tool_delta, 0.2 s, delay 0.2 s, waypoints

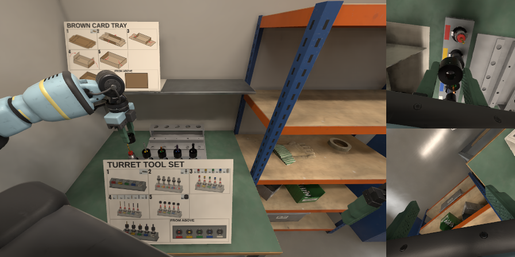R 361 302 87, -1 100 0, -87 -1 50, 110. L -254 342 424, 0 100 0, 10 0 99, 37. Base. Camera 605, 0 58 81, 100 0 0

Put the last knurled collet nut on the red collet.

R501501500500499500500 L527522520500500457463 B500500500
